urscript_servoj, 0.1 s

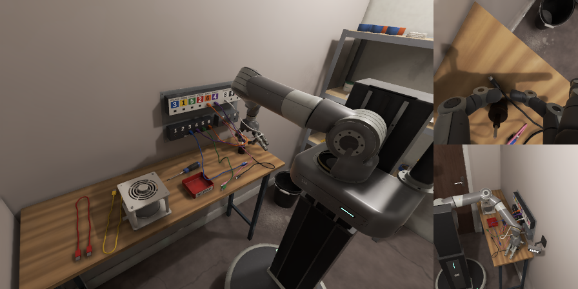R joints 79 82 -55 78 -88 -65 -79, -184 -600 860, -4 -4 -100, -59 81 -1, 14, tips 0 -20 158, 30 124 157, 0 17 160, -30 125 157. Torso joints 919. Base. Camera 655 163 1562, -52 -66 -55, -81 58 7
servoj([1.3752, 1.4393, -0.9669, 1.3675, -1.5280, -1.1306, -1.3795])
rq_move(232)
set_thumb([0.000, -0.020, 0.158])
set_index([0.030, 0.124, 0.157])
set_middle([0.000, 0.017, 0.160])
set_ring([-0.030, 0.125, 0.157])
set_torso([0.919])
set_base([0.000, 0.000, 0.0000])

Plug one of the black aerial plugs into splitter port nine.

servoj([1.3526, 1.4592, -0.9494, 1.3841, -1.5118, -1.0975, -1.3941])
rq_move(231)
set_middle([0.000, 0.018, 0.160])
set_ring([-0.030, 0.125, 0.156])
set_base([0.000, 0.000, 0.0004])
